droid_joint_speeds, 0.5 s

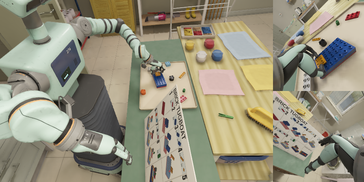R joints 17 129 -3 119 122 -54 49, 429 -362 352, -1 0 -100, 100 0 -1, 81, tips 13 -10 103, 18 89 104, 3 90 105. L joints 32 66 -48 118 50 -83 110, 461 295 34, 2 -9 -100, -93 -38 1, 17, tips 14 -19 91, 14 -58 92, 5 -38 53. Torso joints 261. Base. Camera 570 -483 748, -23 64 -74, 97 22 -11

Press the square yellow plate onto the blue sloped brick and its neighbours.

[0.01, 0.00, -0.01, 0.00, 0.00, 0.00, 0.00, 0.00, 0.000, 0.000, 0.000, 0.000, 0.000, 0.000, 0.000, 0.000, 0.000, 0.03, 0.04, 0.03, 0.04, 0.08, -0.05, 0.01, 0.70, -0.001, 0.020, 0.002, -0.004, -0.021, 0.002, 0.000, 0.002, 0.004, 0.000, 0.000, 0.000, 0.000]
